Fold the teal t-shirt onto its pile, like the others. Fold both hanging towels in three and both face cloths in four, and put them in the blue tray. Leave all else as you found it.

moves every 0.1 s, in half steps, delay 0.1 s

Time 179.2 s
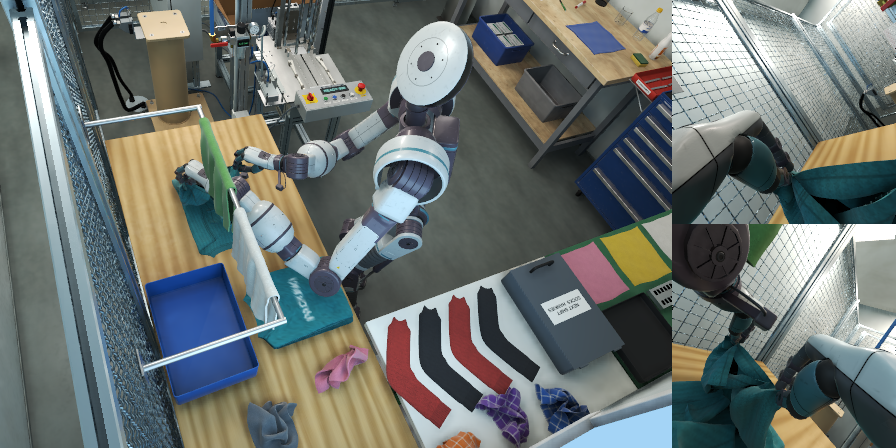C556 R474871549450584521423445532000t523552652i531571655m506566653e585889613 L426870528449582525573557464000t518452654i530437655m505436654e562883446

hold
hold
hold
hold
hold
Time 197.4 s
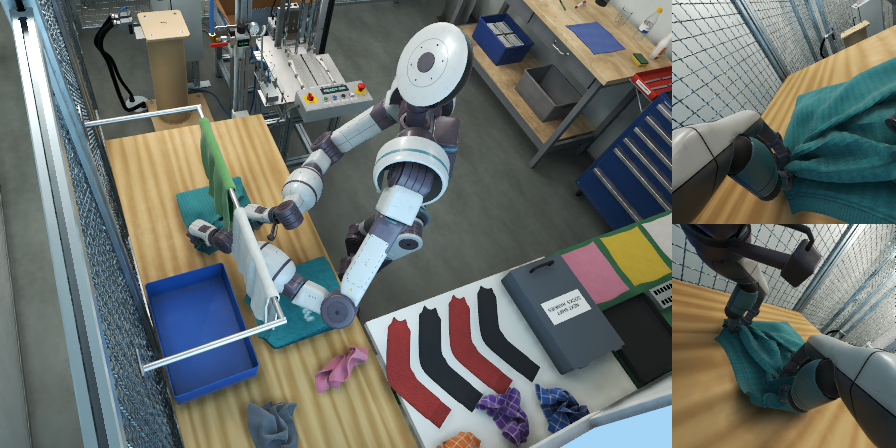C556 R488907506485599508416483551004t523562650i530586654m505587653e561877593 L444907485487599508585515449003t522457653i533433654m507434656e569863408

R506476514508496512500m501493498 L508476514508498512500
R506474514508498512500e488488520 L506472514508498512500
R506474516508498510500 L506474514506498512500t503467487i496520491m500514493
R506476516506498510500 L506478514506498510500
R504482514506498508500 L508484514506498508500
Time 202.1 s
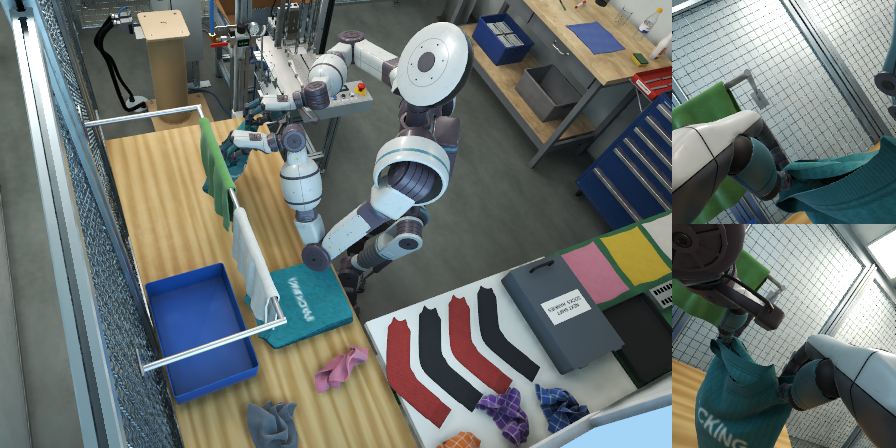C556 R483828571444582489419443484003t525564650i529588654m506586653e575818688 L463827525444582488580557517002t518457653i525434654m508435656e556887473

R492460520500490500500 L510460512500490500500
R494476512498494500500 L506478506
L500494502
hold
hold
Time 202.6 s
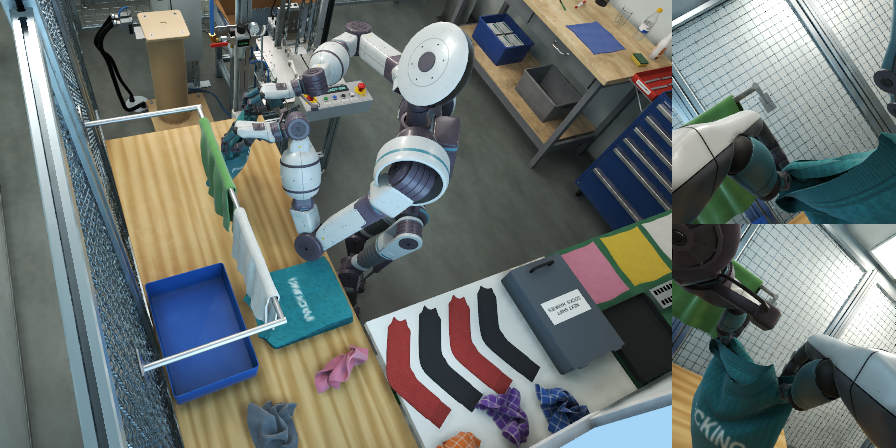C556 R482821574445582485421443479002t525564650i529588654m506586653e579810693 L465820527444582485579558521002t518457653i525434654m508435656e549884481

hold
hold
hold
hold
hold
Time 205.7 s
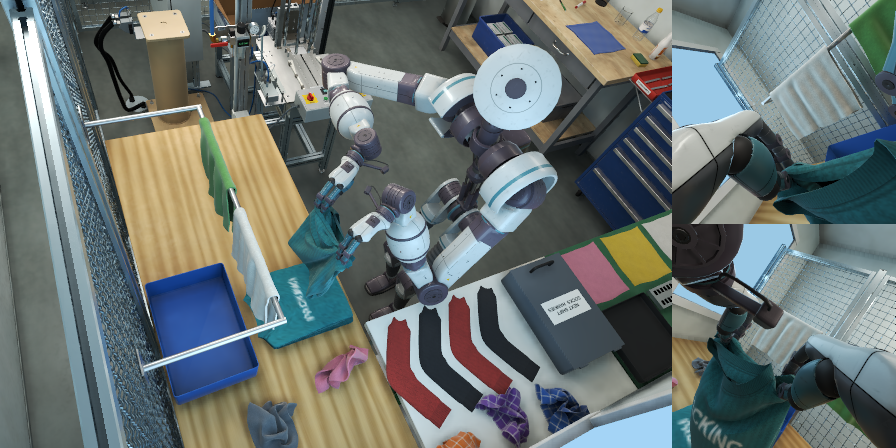C556 R553821477465582454451443434002t526564650i529587654m506585653e556811631 L569820430465582454549557566002t519457653i535437654m509434656e662883446

B481501528
Lt507465486 B489501516
Li496519491
Lt509464486
hold
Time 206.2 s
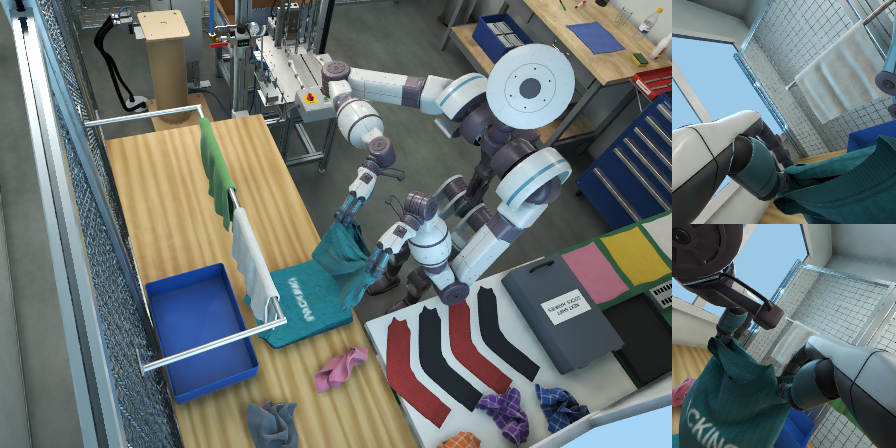C556 R567821469470582451457442430002t526564650i529587654m506585653e556810622 L587819423470582451542558570001t516457653i533436654m503435656e679883447

Li492515493
Lm503513493
Li493515493
Li496518492
Li498519491
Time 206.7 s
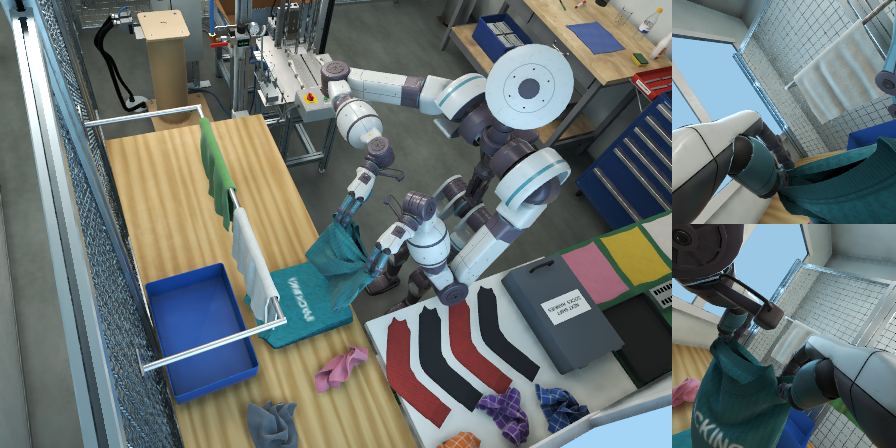C556 R567821469470582451457443430002t526564650i529587654m506585653e556810622 L587820423470582451542557570000t516453652i530437654m504437655e678883447

Lt511467487i502520491
hold
hold
Li497519491
hold
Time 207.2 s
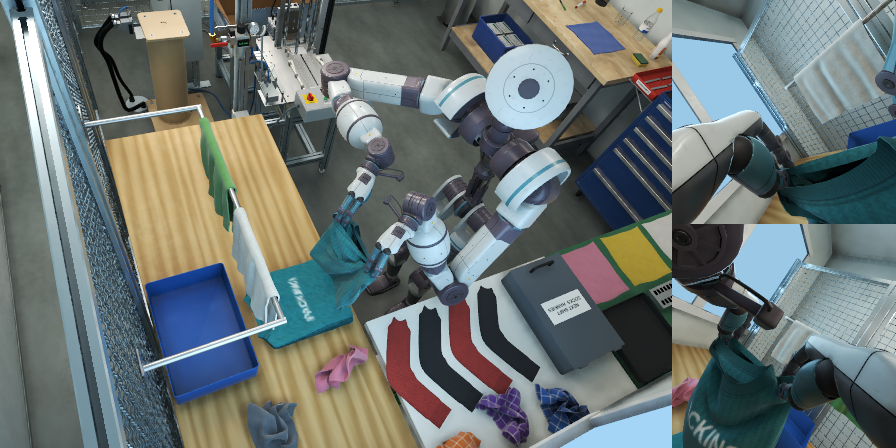C556 R566821469470582451457443430002t526564650i529587654m506585653e556810622 L587820423470582451542557570000t516454653i532438654m504437656e678883447

hold
hold
hold
hold
hold
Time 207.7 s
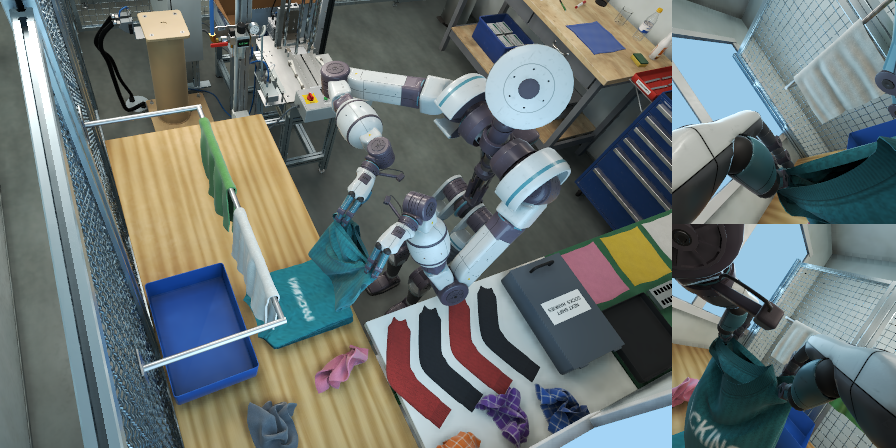C556 R566821469470582451457443430002t526564650i529587654m506585653e556810622 L587820423470582451542557570000t515454653i531438654m504437656e678883447

hold
hold
hold
hold
hold
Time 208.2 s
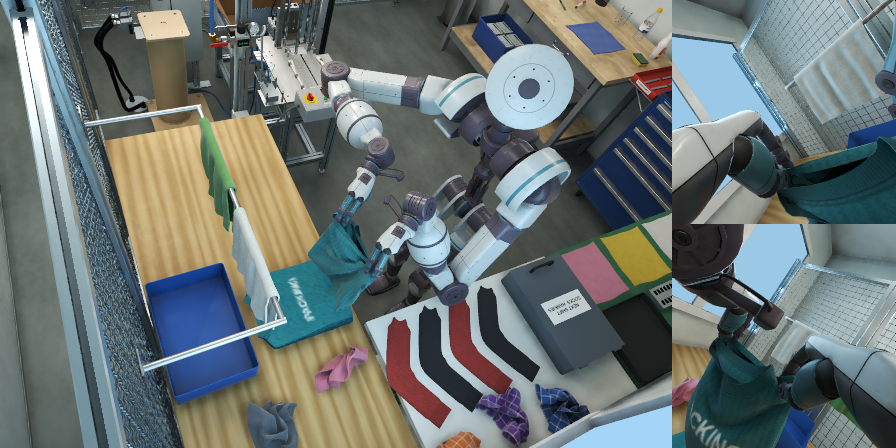C556 R566821469470582451457443430002t526564650i529587654m506585653e556810622 L587820423470582451542557570000t515454653i531438654m504437656e678883447

hold
hold
R508508504 L508508504
R516518508502502498500 L516518506502502498500
R526530512504502498500 L524530510504504496500
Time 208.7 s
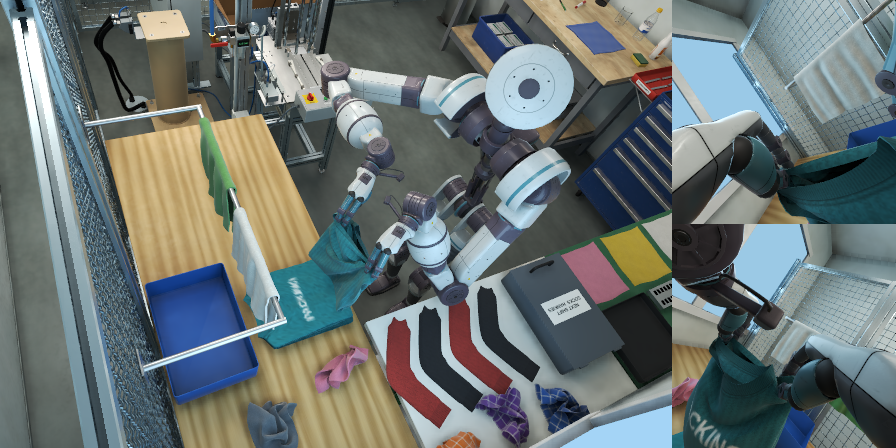C556 R567822469470582451457443430002t526564650i529588654m506585653e556811623 L587820423470582451542557570000t515454653i531438654m504437656e679884448

R534536512506502498500 L530536510506504496500
R534546512508504496500 L530546512506504496500
R530546512508504496500 L530546512506504496500
R528548512506504496500e504518496 L528548512506504496500e552518513
R526548510506504496500t500521489 L524548512508504496500e552516511
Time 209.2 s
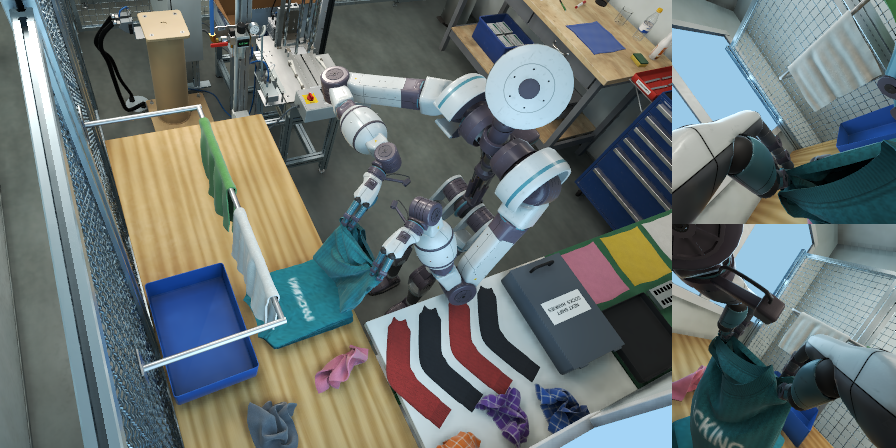C556 R575832472471585456453448429002t526564650i529587654m506585653e558817621 L594831426471585456547553571000t515454653i531438654m504437656e691889451

R518552508508504494500 L516552508508504494500e546514513
R506552502510502494500 L506552500508502494500e536512512
R480542492508502496500 L484546492508502494500e516506508
R504488498498500502500 L502496498500500502500
hold
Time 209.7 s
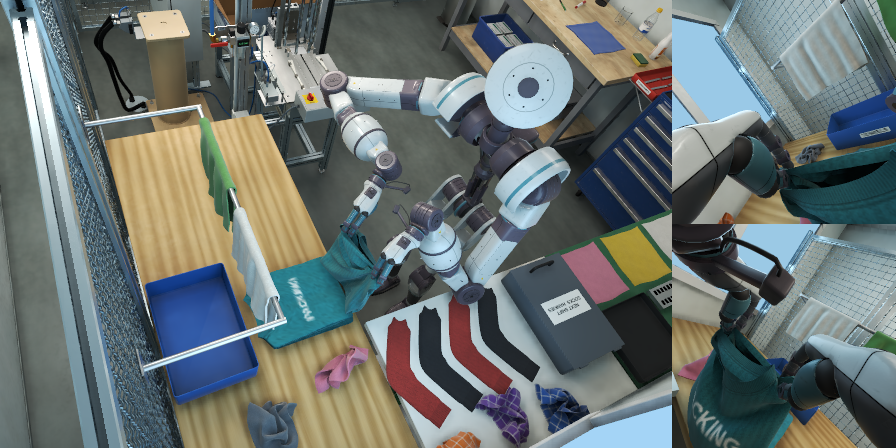C556 R576845474474589462449454427002t526564650i529587654m506585653e559821620 L597840428473588460550548572000t515454653i531438654m504437656e700892453

hold
L502496498
hold
L502498498500500500500
L500494500
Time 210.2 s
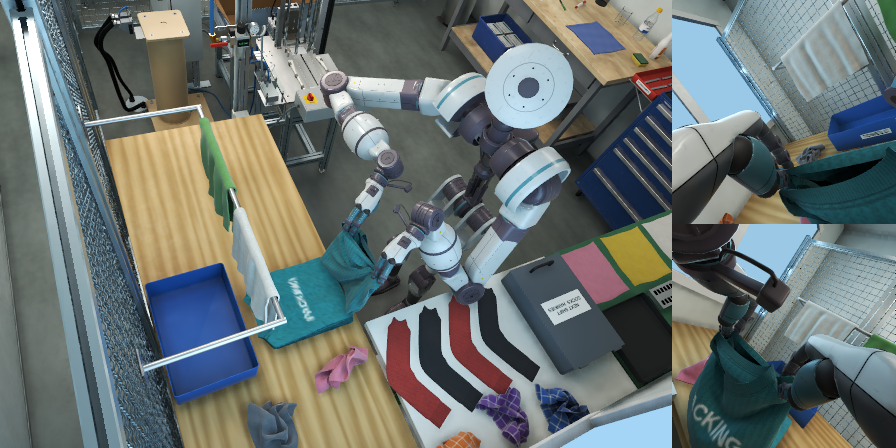C556 R578842475473588460450452428002t526564650i529587654m506585653e559821620 L597839428472587460550549572000t515454653i531438654m504437656e700892453

L500486502
L496480502
hold
L494484500
L498504496
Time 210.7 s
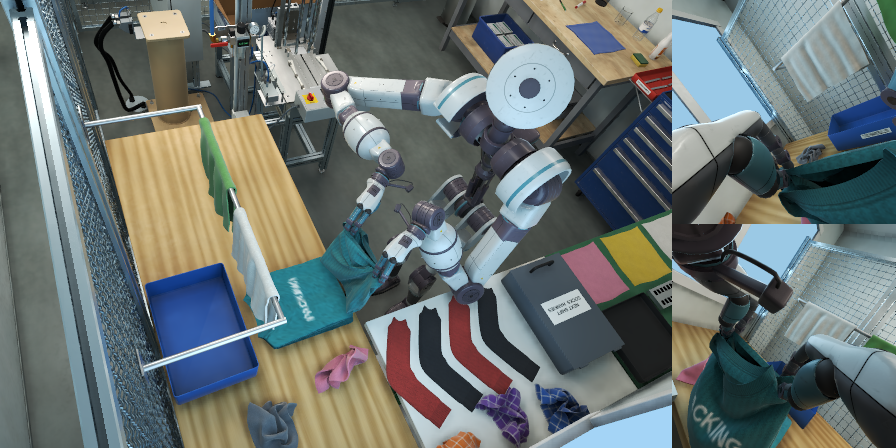C556 R579841475472588460450452428002t526564650i529587654m506585653e559821620 L598839429472587460550549572000t515454653i531438654m504437656e699892453

hold
hold
hold
hold
hold
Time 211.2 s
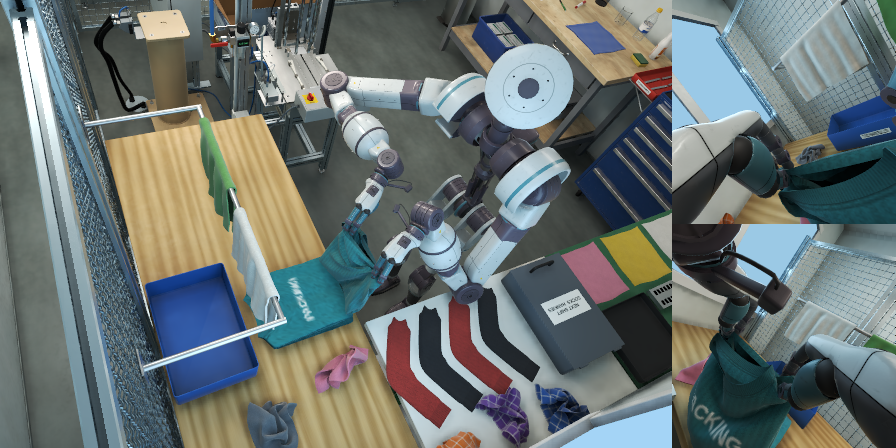C556 R578841474472588460450452428002t526564650i529587654m506585653e559821620 L597839429472587460550549572000t515454653i531438654m504437656e699892454

hold
hold
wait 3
Le500498488
Le504488460
Le509474430
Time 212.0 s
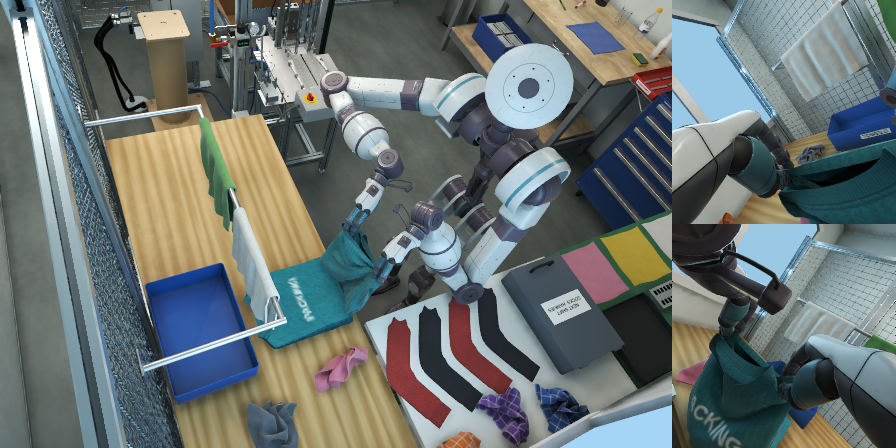C556 R578841475473588460450452428002t526564650i529587654m506585653e559821620 L597839429472587460550549572000t515454653i531438654m504437656e699892453

L500504494
hold
L500504496
hold
hold
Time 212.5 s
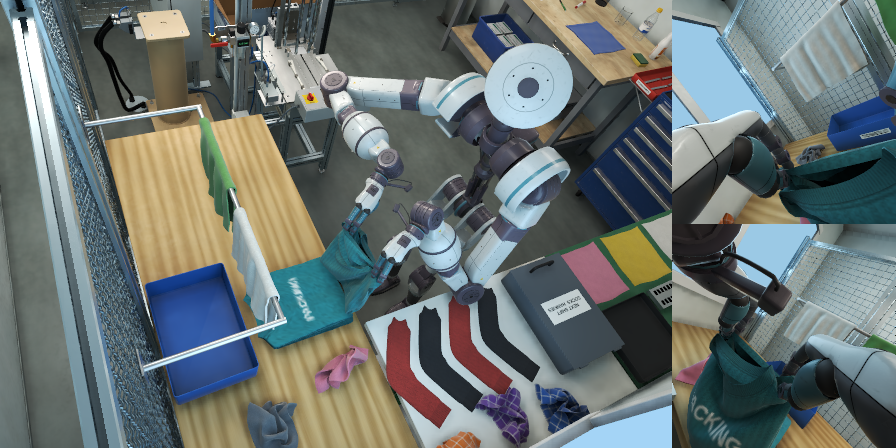C556 R578841475473588460450452428002t526564650i529587654m506585653e559821620 L597839429473587460550549572000t515454653i531438654m504437656e699892453

L500498496
L498492498
L498484498
L496484500
hold
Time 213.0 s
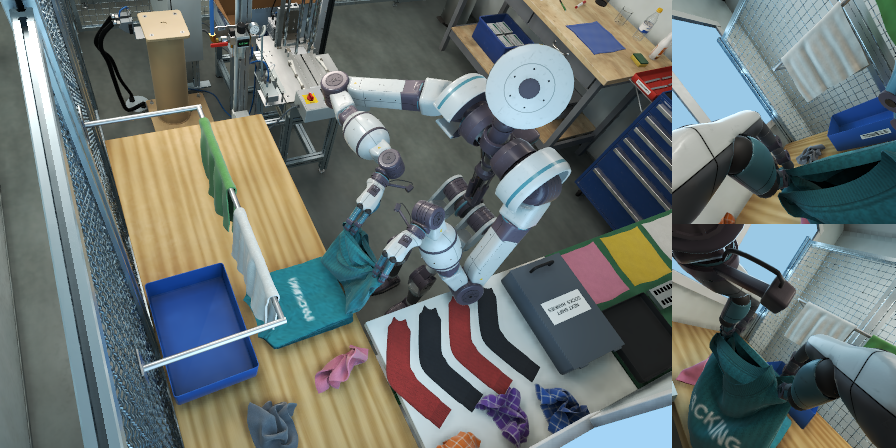C556 R579841475472588460450452428002t526564650i529587654m506585653e559821620 L598838429472587460550549572000t515454653i531438654m504437656e698892453

hold
hold
hold
hold
hold
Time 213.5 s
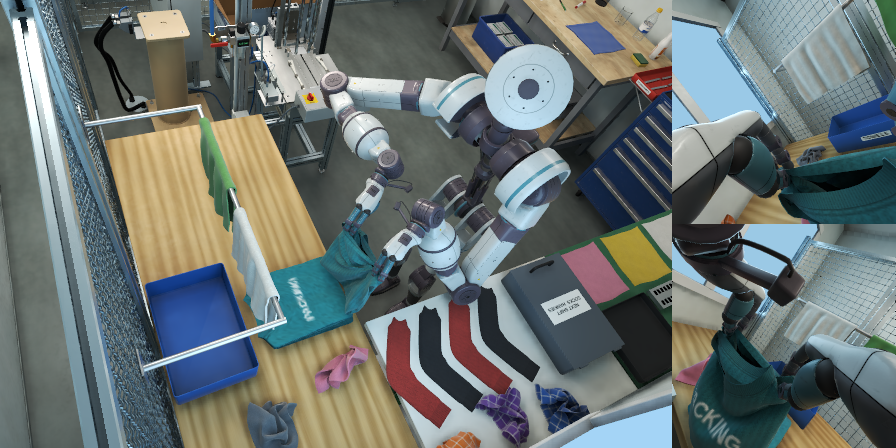C556 R579841474472588460450452428002t526564650i529587654m506585653e558821620 L597836429472587460550549572000t515454653i531438654m504437656e695891453

R498504498
R500508500 L500506500
Re510490506 L500506500e522488504
Re518476510 Le534476506
R500496500500500500500e522464512 Le538468506
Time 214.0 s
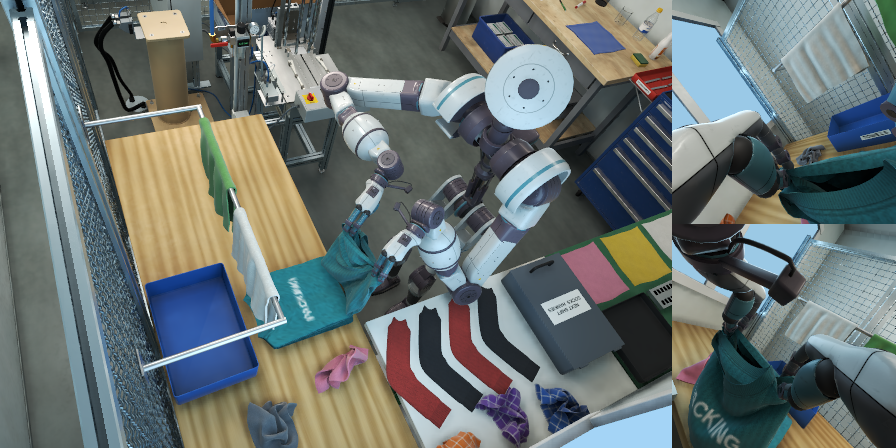C556 R579842474473588461450452428002t526564650i529587654m506585653e559821620 L597837429473587460550548572000t515454653i531438654m504437656e697891453

R500508502e522472512 L504508502e540474508
R500502500e518476510 L502502502e528478506
R500498500500500500500e510484506 L500498500e514486504
R500502500 L498502500e506496502
hold
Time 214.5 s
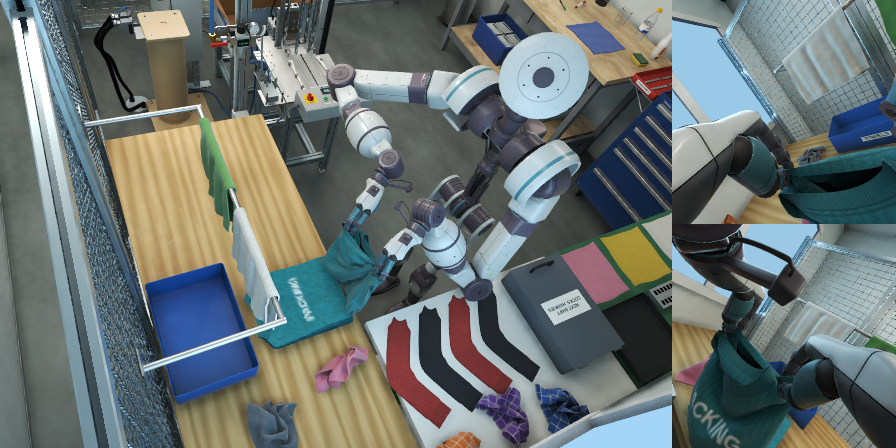C556 R579841474472588460450452428002t526564650i529587654m506585653e564813623 L597836429472587460549549572000t515454653i531438654m504437656e704884454

L500498500
hold
hold
hold
L500500498
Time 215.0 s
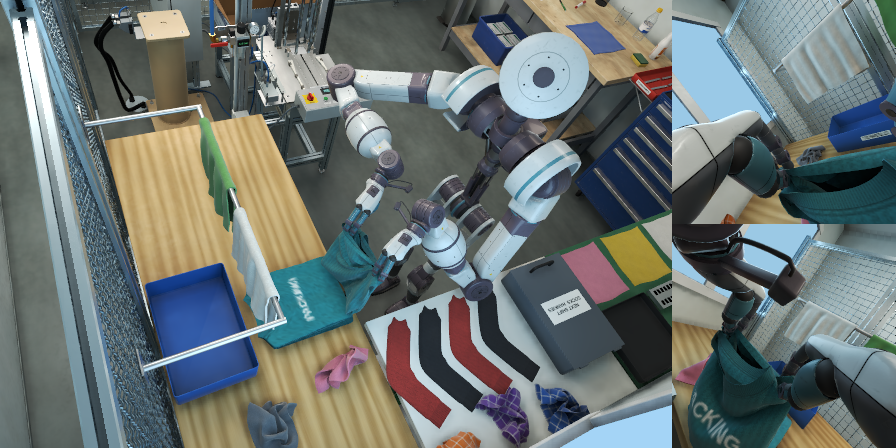C556 R579841474472588461450452428002t526564650i529587654m506585653e564813623 L597836429472587460550549572000t515454653i531438654m504437656e705884454

R502500496 L500500496 B500498500
R504500492 L504500492 B500496500
R504500490 L504498490 B499494500
R504498486 L506498488 B499492500
R508498482 L508500484 B499490500
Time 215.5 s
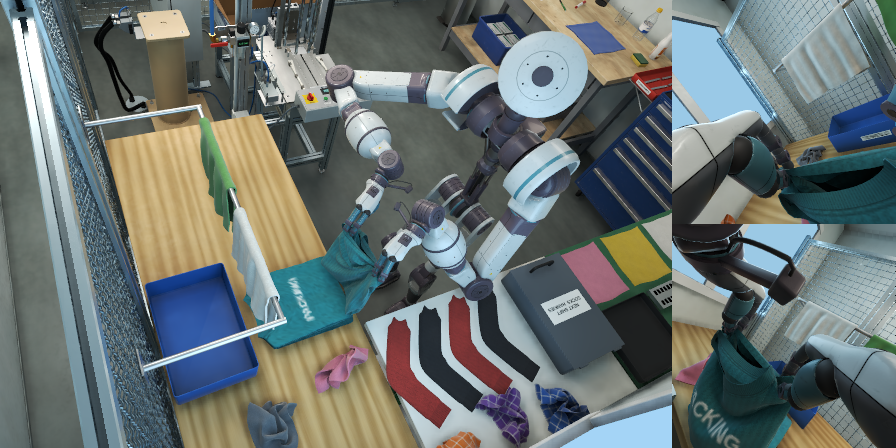C556 R578842474472588461450452428002t526564650i529587654m506585653e563814622 L597836429472587460550549572000t515454653i531438654m504437656e705884455

R510500480 L510500480 B498489500
R510500478 L508500476 B498488500
R512500474 L510498474 B498487500
R512498472 L512500472 B498485500
R512500472e492506462 L512500472 B498484500
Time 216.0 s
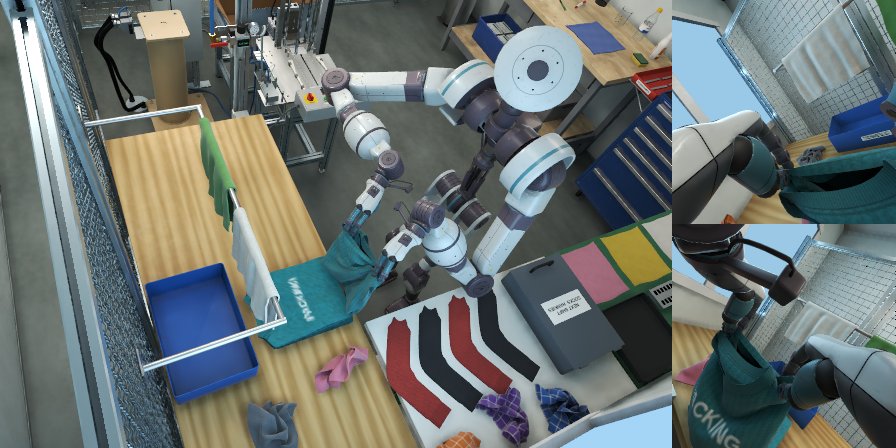C556 R579841474472588460450452428002t526564650i529587654m506585653e559817620 L597836429472587460550549572000t515454653i531438654m504437656e706883458

R510500472e492504462 L512498470 B498484500
R512500470e494506462 L512498470 B497484500
R514500470 L514500468 B497484500
R514498470 L514500470 B498484500
R512500472 L512500472e520494482 B498485500
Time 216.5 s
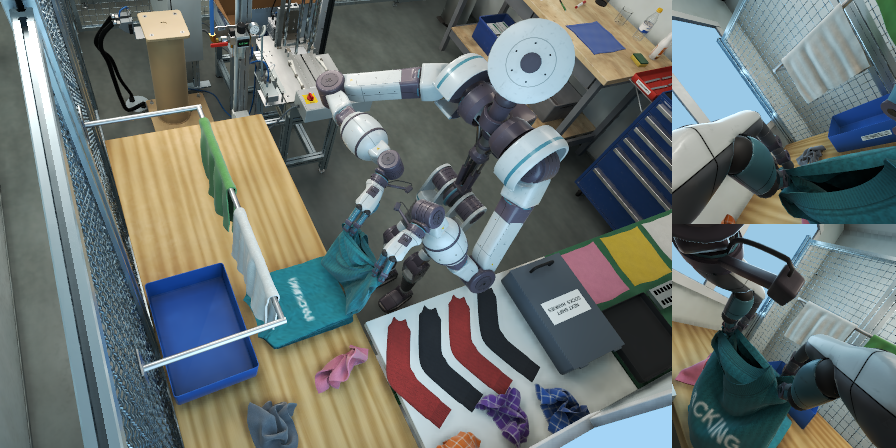C556 R579841474472588461450452428002t526564650i529587654m506585653e555819618 L597836429472587460550549572000t515454653i531438654m504437656e707883462

R510500472 L510500474e518494482 B498485500
R510500474 L510500474e516496486 B498486500
R510500478 L510500478e514496490 B498488500
R510498480 L510498480 B498490500
R508498482 L510498482 B499491500
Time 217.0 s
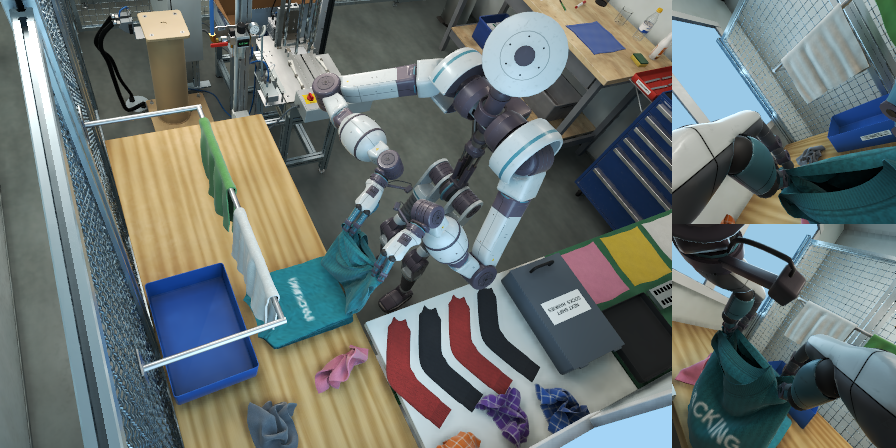C556 R578841474473588461450452428002t526564650i529587654m506585653e551821616 L597836429472587460550549572000t515454653i531438654m504437656e709881465

R506500486 L506502486 B499492500
R504500490 L502502490 B499495500
L502500494 B500497500
R502500498
hold
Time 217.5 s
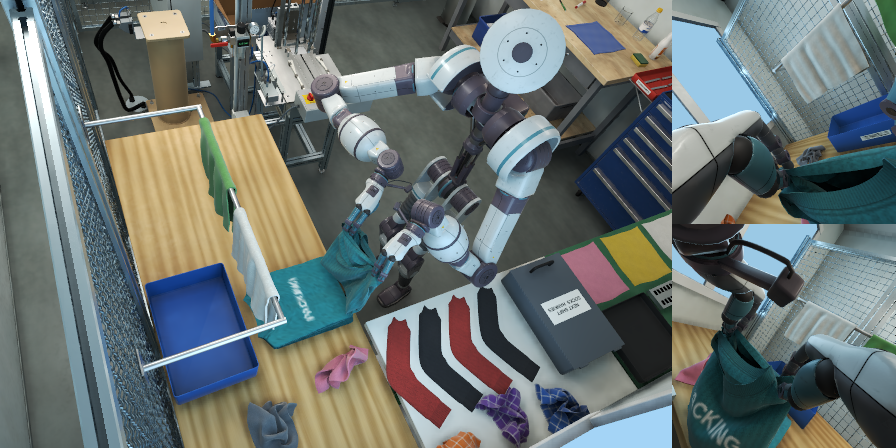C556 R578841474472588460450452428002t526564650i529587654m506585653e550822615 L597836429472587460550549572000t515454653i531438654m504437656e709881467

hold
hold
hold
hold
L500500500
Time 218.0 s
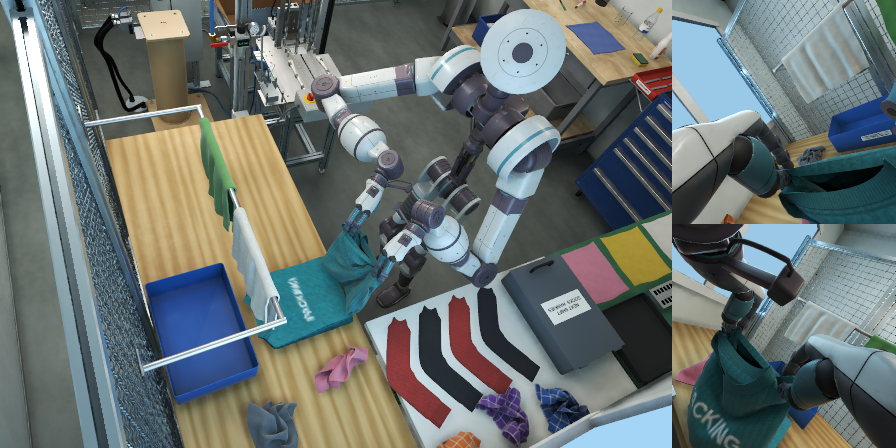C556 R578841474472588460450452428002t526564650i529587654m506585653e550822615 L597836429472587460550549572000t515454653i531438654m504437656e709881467

hold
R500502500 L500506500
R496506502 L498516498
R490512502502500498500 L494530496502500498500
R480522498504500498500 L486542490504502496500
R468528490504500498500 L474544486506502496500
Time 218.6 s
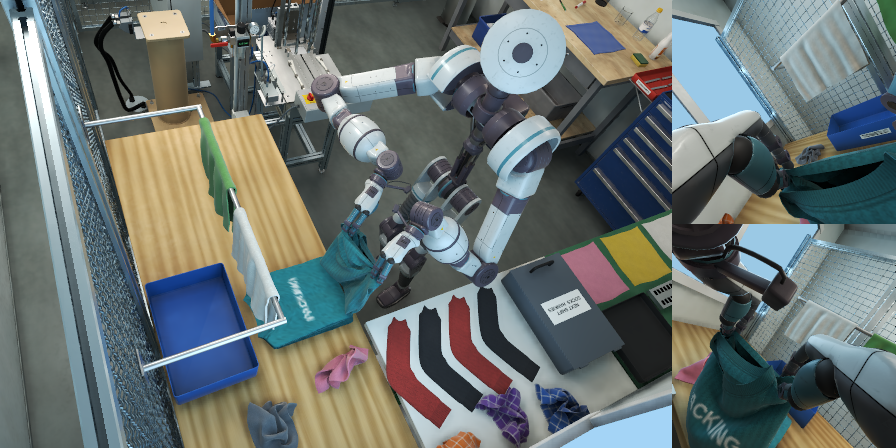C556 R577843474473588461450452428002t526564650i529587654m506585653e550823616 L596840429473588460550548572000t515454653i531438654m504437656e711881469

R456528483504500496500 L460536480506500498500
R450524479504500496500e496488500 L450526479504500498500
R448524479504500496500e494486498 L448524479504500498500
R450526477504500496500e496492496 L450524479504500498500
R450526477504500496500e496496494 L452526479504500496500
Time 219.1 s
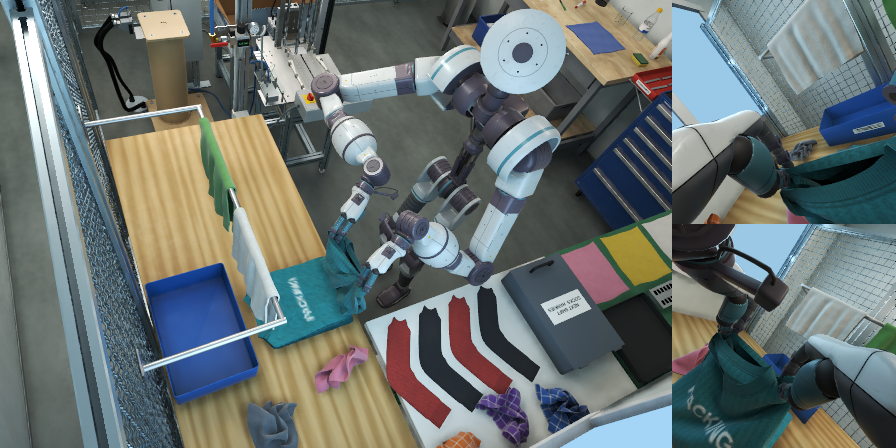C556 R566850470475590465448457426002t526564650i529587654m506585653e550821616 L586849424475590464552543574000t515454653i531438654m504437656e705881469

R452524479504500498500e496492492 L452524479504500496500
R450526479504500496500 L452528479506500496500
R450528479504500496500 L452528479506502498500
R452528479504500496500 L454530479504502498500e470490492
R454530479504500498500 L454530479504500498500e470490492
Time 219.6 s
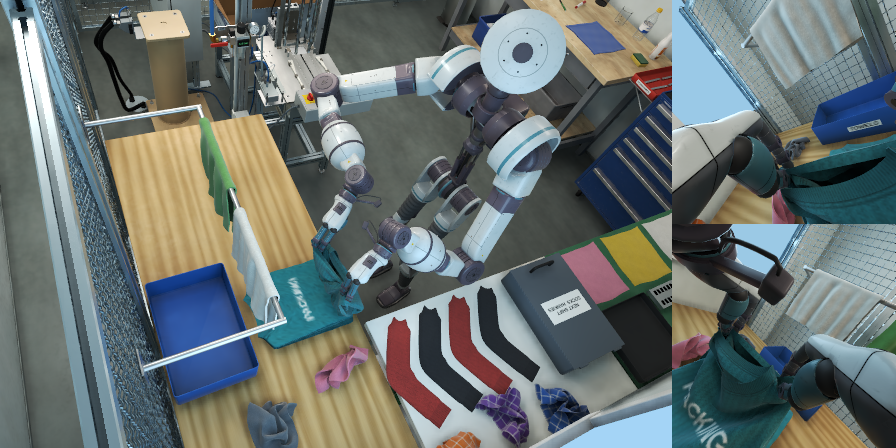C556 R553858464479593469447462424002t526564650i529587654m506585653e549820614 L573856419479593469553537576000t515454653i531438654m504437656e695879468

R454528479504500498500 L454530477506500498500
R454528481506500496500 L454530479506500496500
R456530481506500494500e496488480 L454532479506500496500
R456532481506500494500 L452532481506500496500
R458532481508500496500 L454532479508500496500
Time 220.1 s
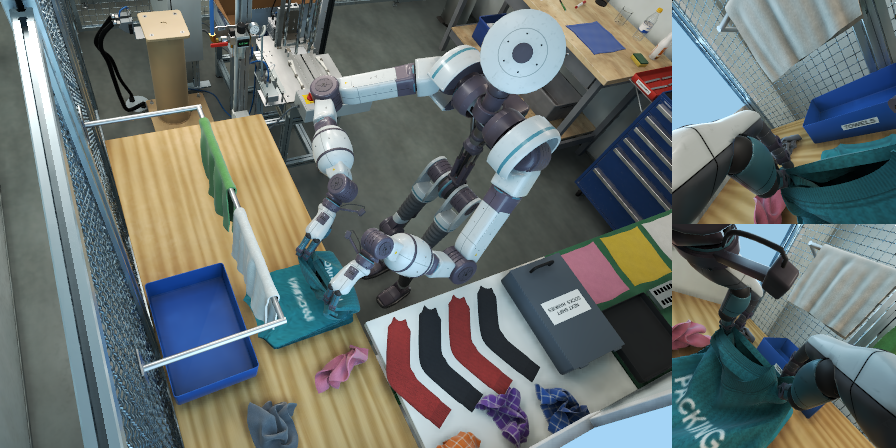C556 R542866459482595474445469422002t526564650i529587654m506585653e549819609 L561865413482595474554531578000t515454653i531438654m504437656e685876467

R460534484508500496500 L456534479508500496500
R460532484506500496500 L456534479506500496500
R460532484506500494500 L456534479506500496500t510466486
R462534484506500494500 L456534479506500496500
R464530484506500496500e498492472 L460530482506502496500
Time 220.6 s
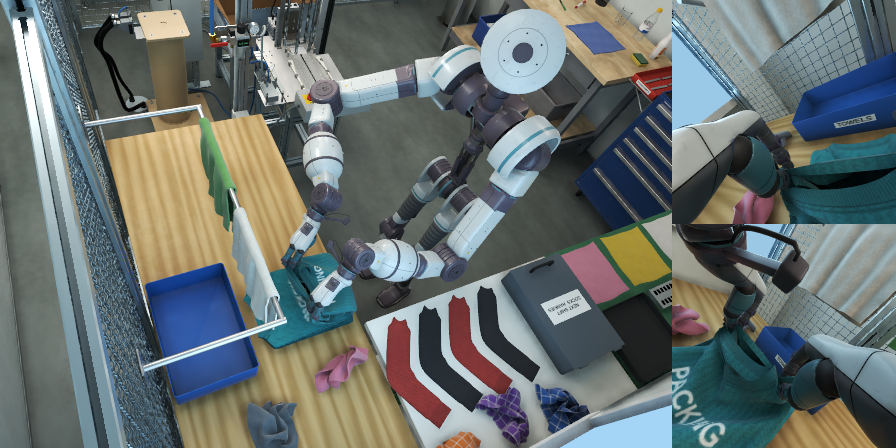C556 R531875455487597481444477420002t526563650i529587654m506585653e549818602 L549874408487597481555523580000t515454653i531438654m504437656e674872467

R474526488504500498500e498494478 L468524488504502498500
R482514494 L480516490502500500500
R494504498500500500500
hold
L502500502500500500500
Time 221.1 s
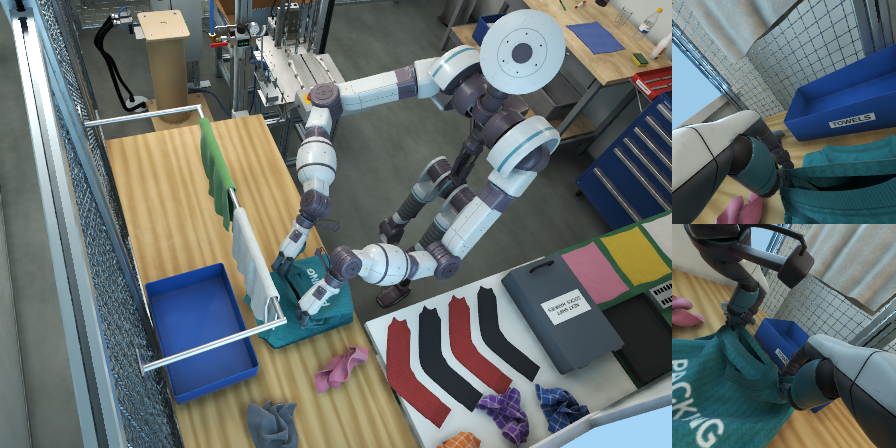C556 R525881452489598484444481420002t526563650i529587654m506585653e548817597 L542880405489598484556519580000t515454653i531438654m504437656e668869466

hold
hold
hold
hold
R492504498502500498500 L492502496502500500500e498488484
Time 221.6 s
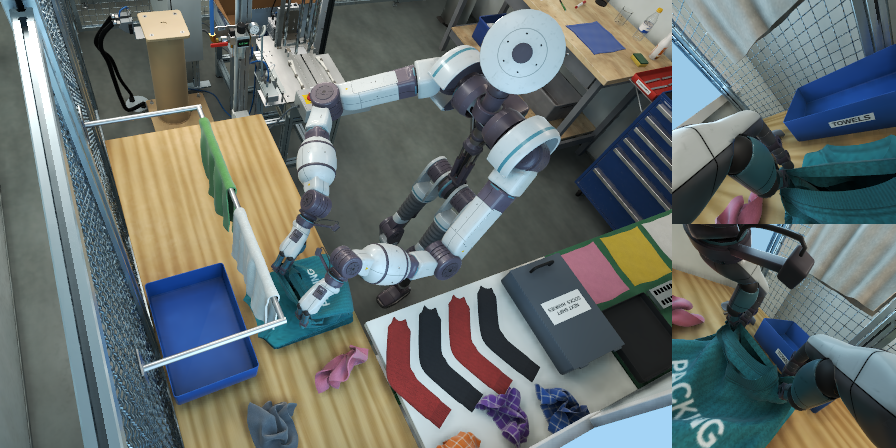C556 R525881452489598484444481420002t526563650i529587654m506585653e549817597 L542880405489598484556519580000t515454653i531438654m504437656e668869466

R484510496504500498500 L484508494504500498500e492480474
R474516492506500496500 L474516488506500496500e482472470
R468526490508500494500 L466524488506500494500e470472480
R462524490508500494500 L460524486508500494500e462472490
R462520490506500496500 L460520486508500496500e458470493
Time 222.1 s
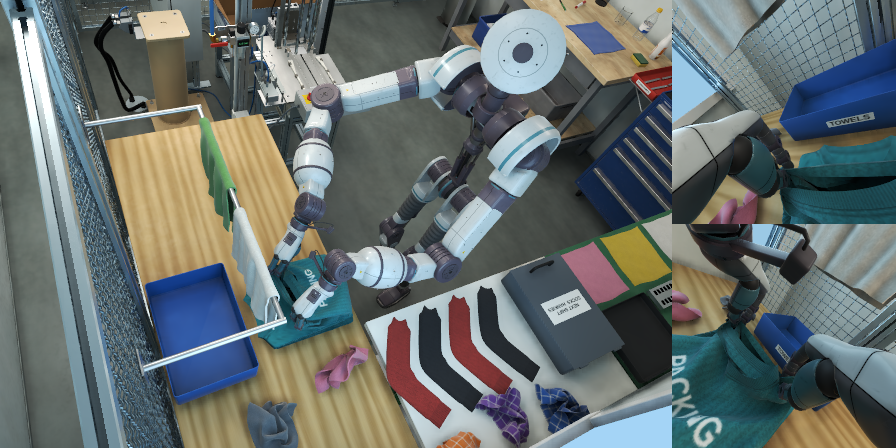C556 R520884451492599488443486419002t526563650i529587654m506585653e549815593 L537883403492599488557515581000t515454653i531438654m504437656e664864461

R464522492508500496500 L462522488508500496500e462464486
R466522490508500494500 L464522488508500496500e466458476
R466522488508502494500 L464524484508502496500e464460482
R466528490508504494500 L464526484508502494500e458464493
R466528490508504494500 L462526488508504494500
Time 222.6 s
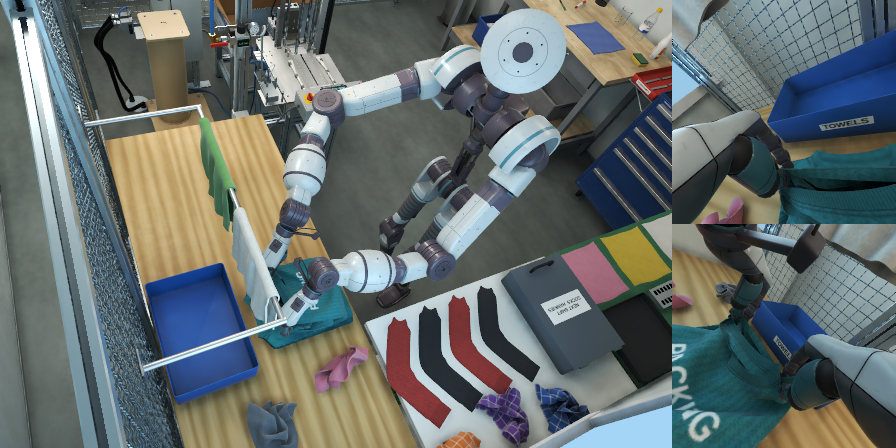C556 R511890448497600496442495418002t526563650i529587654m506585653e550813583 L527889400497600495558506582000t515454653i531438654m504437656e654854457

R466522490508504496500 L464520486508504494500
R472516492508502496500 L470516488508504496500
R484514494506502498500 L480514492506502498500
R492508496 L492510496
hold
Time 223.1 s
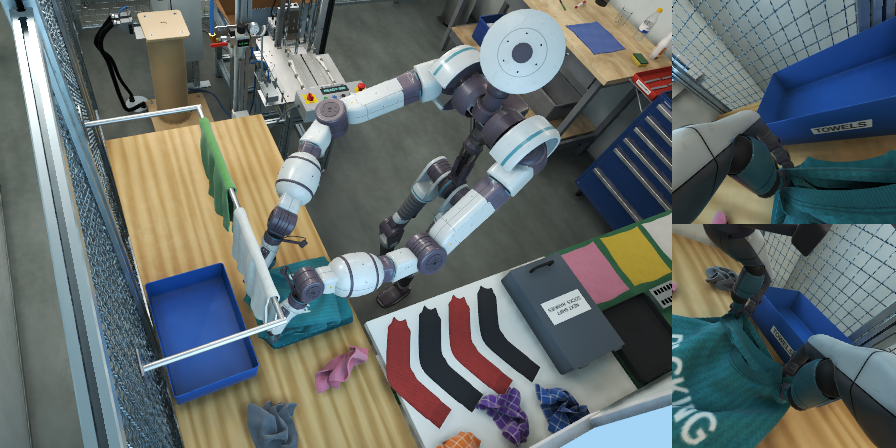C556 R504896446502600503440504420002t525563650i529587654m506585653e553814572 L518895397502600503560496580000t515454653i531438654m504437656e642844457

R498498502500500500500
hold
hold
hold
hold
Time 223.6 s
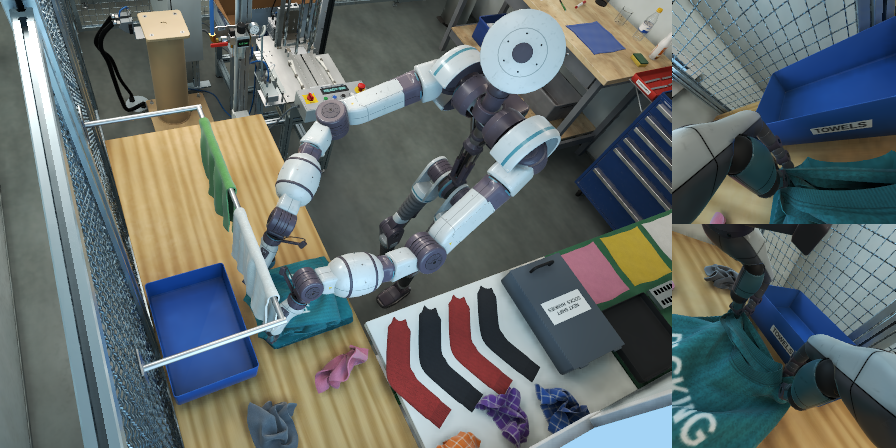C556 R504897446502600503440504420002t525563650i529587654m506585653e554814572 L518895397502600503560497580000t515454653i531438654m504437656e642844457

R500502500 L500504500
R500506500500502502500 L502508500498502500500
R502512500498504502500 L502512500498504502500
R502514500496504504500 L504514500498504502500
R500512502496504504500 L504514500498504502500
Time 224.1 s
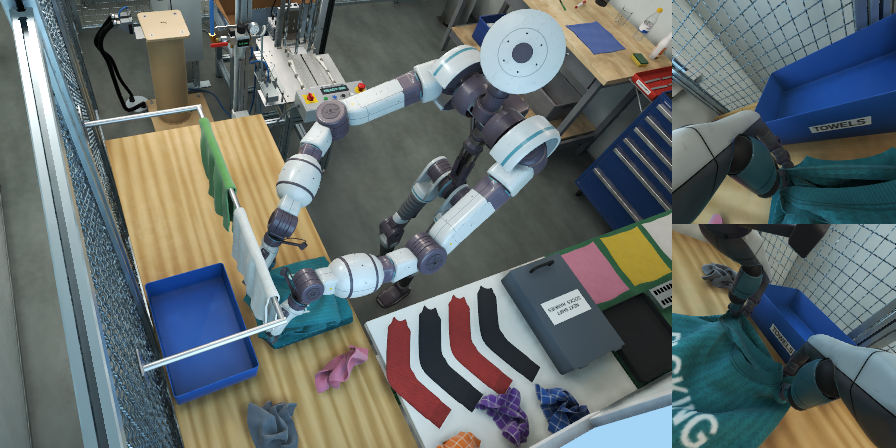C556 R504898446501600502438502421002t525563650i529587654m506585653e554815572 L519897397501600502562498579000t515454653i531438654m504437656e642845457

R500510502 L502510500498504502500
L500506498498502502500
hold
hold
hold
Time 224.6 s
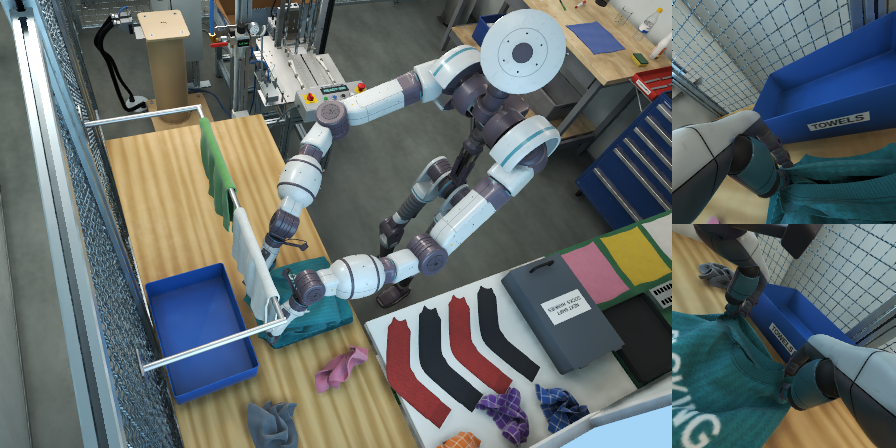C556 R504900446500600500437500422002t525563650i529587654m506585653e554816573 L519899397500600500563500578000t515454653i531438654m504437656e644847458

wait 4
Rt500521489m500495499 Lt510467487
Rt499509495i501485497m500497500 Lt508477491i498510494m502506495
Rt497485501i501493499m500499501 Lt507497498i499493499m502491499
Rt497476502i501499500m500501501 Lt506511500i500483501m501483500
Rt496468503i500502501m500502502 L500500500t507515501i500481501m502485499
Rt497471502m500502501 Lt504515501i500484500m501487499
Rt498477500 Lt502511501i500494500m501495500
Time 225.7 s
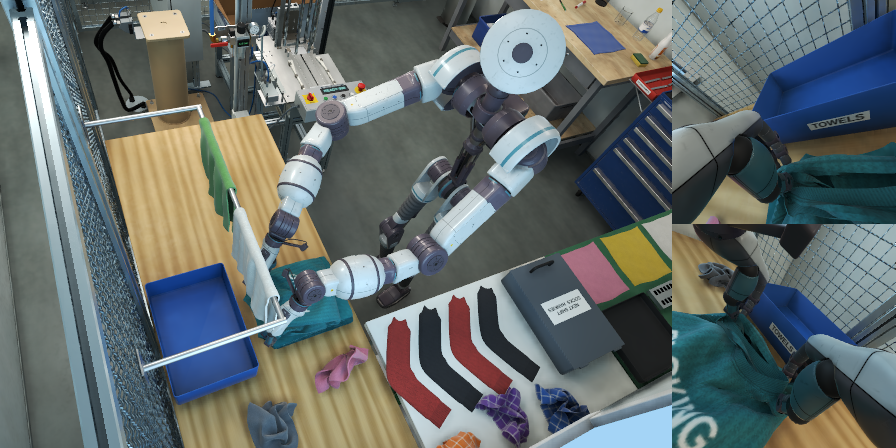C556 R504900446500600500437500422023t523542652i530585654m506585654e554816573 L519899397500600500563500578018t521461652i530423655m505422655e644847457

Rt499486500 Lm500498500
Li500502500
Rt500499500i500498499 Lt500501500i500502500
Rt501512499i500494499m500497499 Lt499499500i500501500
Rt502521497i500489497m500495498 Lt499498500
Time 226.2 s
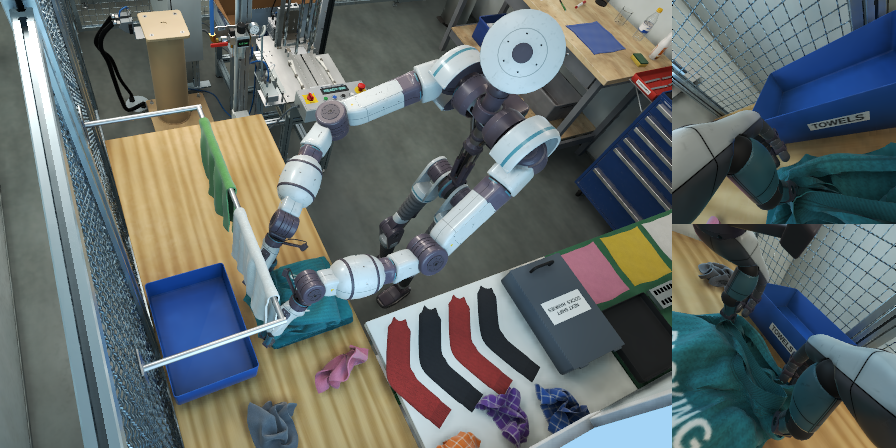C556 R504900446500600500437500422046t521520653i530586655m506586655e554816573 L519899397500600500563500578034t523471653i530417654m506417654e644847457

Rt502528494i500485496m500492497 Lt499497500
Rt502521496 Lt499497500
Rt500507499i500496500m500496500
R492502498498502502500t499497502i500501501 L496502496498502500500t499498500
R486504496496504504500t499494503i500502502 L490504494496504502500t499498500
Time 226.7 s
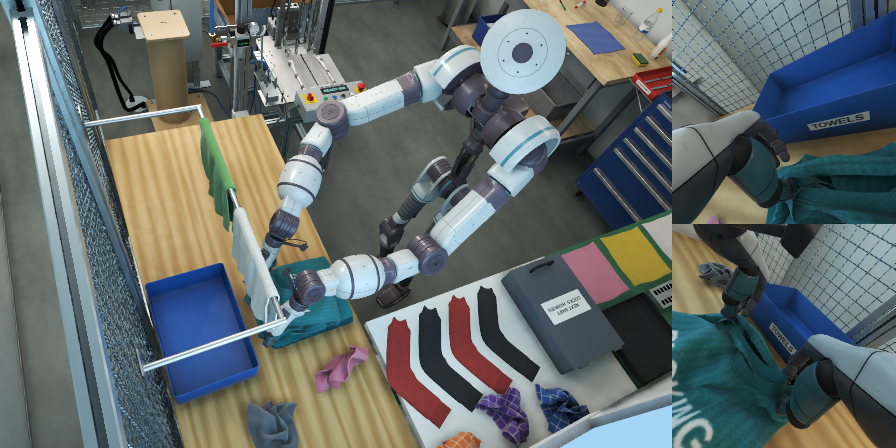C556 R504900446500600500437500422008t523547649i530572651m506578652e554816573 L519899397500600500563500578030t522468653i530418654m506417654e644847458

R476506494494506506500t499494502m500499501 L482506490494506506500
R470506492490510508500t499495502 L478506488492508508500
R468504490488512510500e504506496 L476504486488510510500t500499500
R470502492486512512500t500497501i500500501 L478500488488512512500
R476490496488510512500i500501501m500499501 L486490492488512512500
